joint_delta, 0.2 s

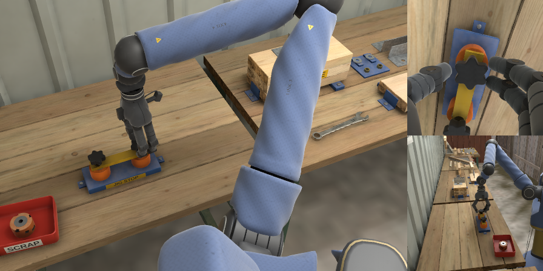R joints 16 133 -10 132 -67 36 -6, 421 -552 103, 0 0 -100, -71 71 0, 49, tips 0 -45 177, 15 27 178, -15 27 178. Torso joints 460. Base. Camera 63 290 1035, 14 -69 -71, -98 -20 0

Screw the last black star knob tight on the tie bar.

R500499500500500499500489t500509500i500496500m500499500 B500500500
